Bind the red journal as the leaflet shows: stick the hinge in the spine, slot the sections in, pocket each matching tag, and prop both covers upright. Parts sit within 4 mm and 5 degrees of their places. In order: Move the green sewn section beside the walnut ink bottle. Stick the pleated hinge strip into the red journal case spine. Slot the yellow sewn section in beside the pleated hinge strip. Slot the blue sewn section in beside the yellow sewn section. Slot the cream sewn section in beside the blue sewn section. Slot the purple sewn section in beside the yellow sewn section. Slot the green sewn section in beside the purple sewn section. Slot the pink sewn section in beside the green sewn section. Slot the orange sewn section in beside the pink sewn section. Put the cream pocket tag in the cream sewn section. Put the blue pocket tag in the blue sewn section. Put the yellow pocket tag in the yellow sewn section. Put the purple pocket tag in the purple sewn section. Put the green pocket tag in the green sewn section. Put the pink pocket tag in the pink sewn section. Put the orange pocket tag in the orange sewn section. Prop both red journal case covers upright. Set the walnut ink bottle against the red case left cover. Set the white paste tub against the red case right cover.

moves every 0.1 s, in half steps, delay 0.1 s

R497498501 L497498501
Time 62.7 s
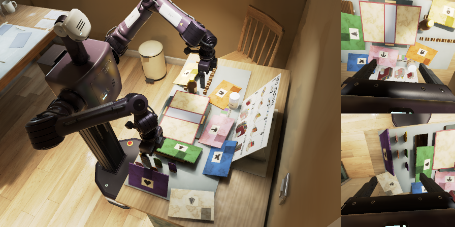C553 R460735380500600500539500592110e388654360 L520724470500600500539500592110e465650524

R497494501 L497494501
R497482501e506484502 L497482503e503486493
R497466501e506466502 L497466503e502468494
R497452503e506456502 L497452501e501460492
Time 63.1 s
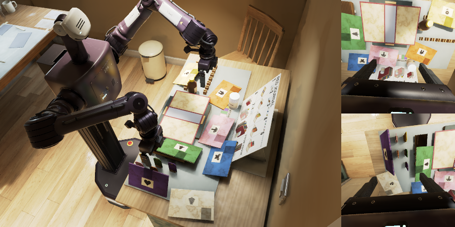C553 R460732380500600500539500592110e388653360 L520721470500600500539500592110e465648524

R497448503e505456504 L497448503e500458489
R499454502e507460503 L497456501e502462490
R500460500e508462501 L497462501e503464493
R500460500e506460502 L499460502e503464493
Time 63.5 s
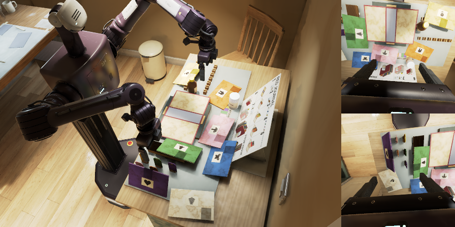C553 R459722380500600500539500592110e387643360 L519711470500600500539500592110e465638523

R497460501e506460502 L499460502e503464493
R497464503e506464501 L497464501e505464493
R497476503e510470498 L495476502e508470497
hold
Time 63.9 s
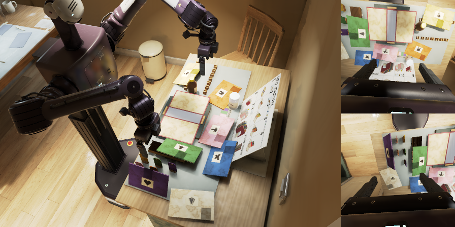C553 R460714380500600500539500592110e387634360 L520703470500600500539500592110e465630523

hold
hold
hold
hold
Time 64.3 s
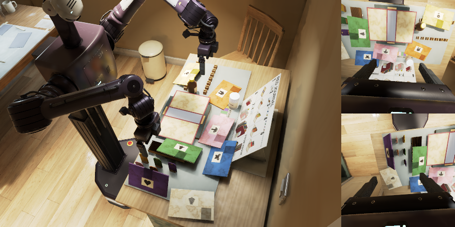C553 R460714380500600500539500592110e388632360 L520703470500600500539500592110e466628524

hold
R497496501 L497498501
R498494499501498498500
R501492498500496496500
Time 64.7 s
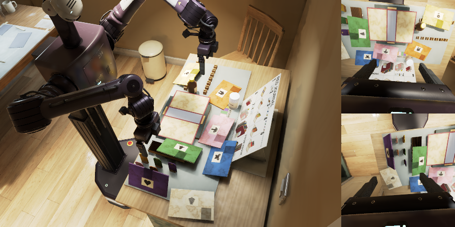C553 R460713380500600500538500592110e388632360 L520703470500600500539500592110e465628524

R502490496500496496500e493492506
R502486496501494494500e491488507
R502482496501492492500e485488504
R502480494500492489500e482488505
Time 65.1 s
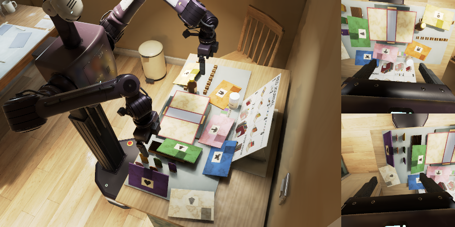C553 R460711379504600501535498594110e385631360 L520703470500600500539500592110e465628524

R503478493500492489500e480488507
R504474491501490487500e476488505
R502472490501490487500e470488504
R499468487502490486500e465488505
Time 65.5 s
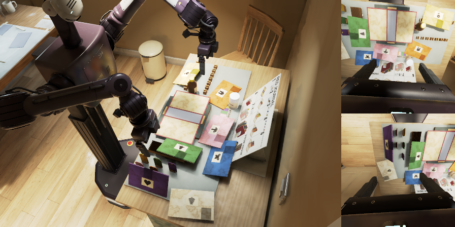C553 R462706377513599502527494596110e379628361 L520703470500600500539500592110e465628524

R496466483502490486500e461490505
R492464477503494484500e457492503
R487464468503500484500e452498499
R484464462503504484500e449504497
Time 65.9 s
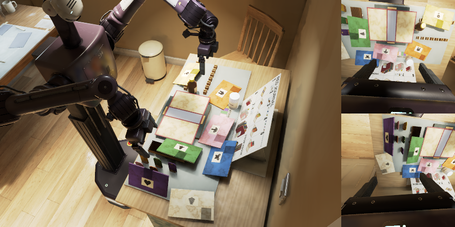C553 R461698372524597505521490597110e368626361 L520703470500600500539500592110e465628524

R479466458505506483500e445510496
R474468458507506483500e443514495
R475470461507506483500e443520495
R474472465510506482500e446526494
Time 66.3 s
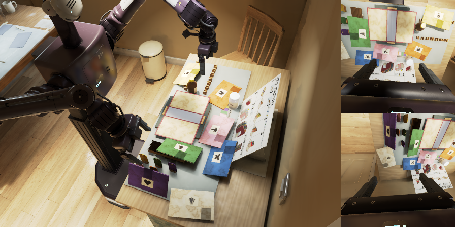C553 R457691363537592508523482596110e354629360 L520703470500600500539500592110e466628524

R475474472512506481500e447530492
R479476478511504479500e449536491
R481480483511500479500e454542491
R484484491513498480500e459546489
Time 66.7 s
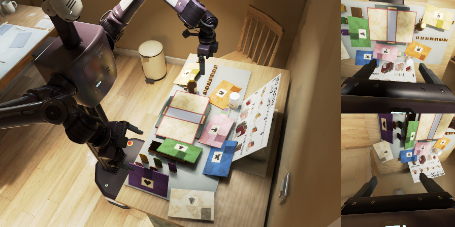C553 R452686356551584515522470593110e341636358 L520703470500600500539500592110e466628524

R489484500516496479500e464550487
R494486508515492476500e471554485
R500486515515490476500e479556484
R507486525514488478500
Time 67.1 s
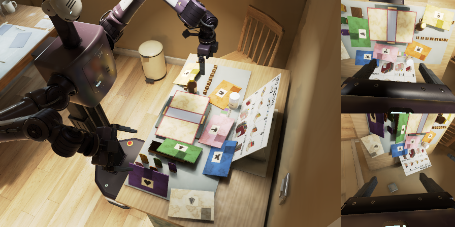C553 R450683356564572527512456589110e332649356 L520702470500600500539500592110e466628524

R511486535514484478500
R513486540514484478500e504560480
R516492544515484480500e514562478
R519502547516484487500e528564471
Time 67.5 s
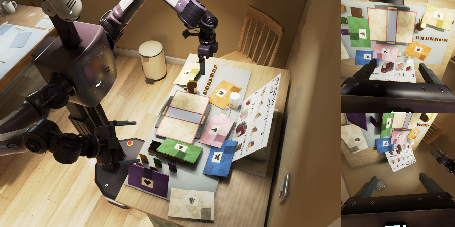C553 R453680363571556542493446584110e330661352 L520703470500600500539500592110e466628524

R523516552519484497500e546560465
R527528559518484503500e561554465
R529534569516482509500e568550468
R528530577512480512500e575538472
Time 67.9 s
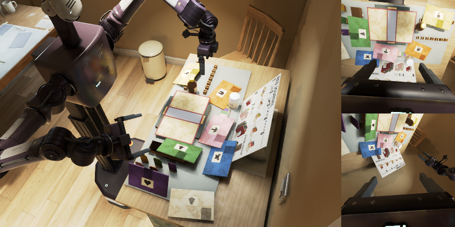C553 R459685375565548558482435574110e338674346 L520702470500600500539500592110e466628524

R523530582507478514500e582526477
R520528585501476513500e584510482
R516530585495476515500e586496487
R510530583491476516500e586486493
